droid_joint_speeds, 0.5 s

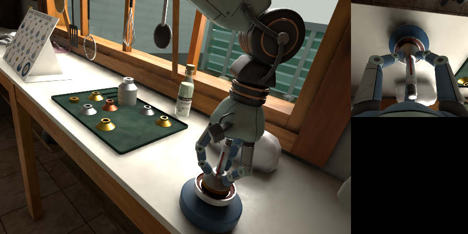R joints 16 36 74 3 65 -112, 556 -154 96, -3 2 -100, -9 100 2, 31, tips 0 -23 147, 20 12 147, -20 12 147. Torso joints 280. Base. Camera 326 -442 351, 34 84 -41, 94 -30 16

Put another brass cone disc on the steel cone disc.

[0.00, -0.05, -0.06, 0.00, 0.12, 0.00, 0.73, 0.000, -0.005, 0.000, 0.007, 0.002, 0.000, -0.006, 0.002, 0.000, 0.000, 0.000, 0.000, 0.000]
